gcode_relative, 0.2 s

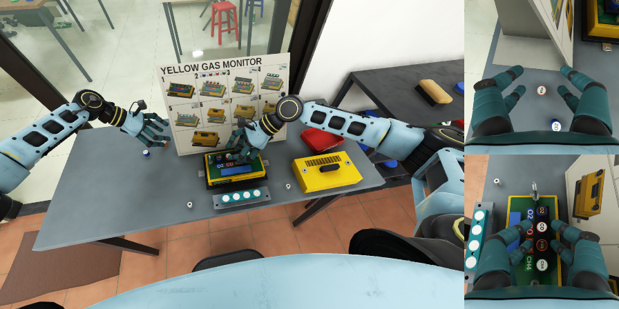R 444 -84 73, 0 67 -74, 100 0 0, 29, tips 19 -22 131, 19 22 131, -19 23 131, -19 -22 131. L 583 154 61, 6 -67 -74, -100 -9 0, 54, tips 19 36 131, 19 -35 131, -19 -35 131, -19 35 131. Base. Head -11 56. Camera 124 -14 551, 55 -11 -83, -19 -98 0

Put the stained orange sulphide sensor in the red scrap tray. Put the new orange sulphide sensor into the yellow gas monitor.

T2 G91 G1 X0.2 Y0.0 Z-0.5
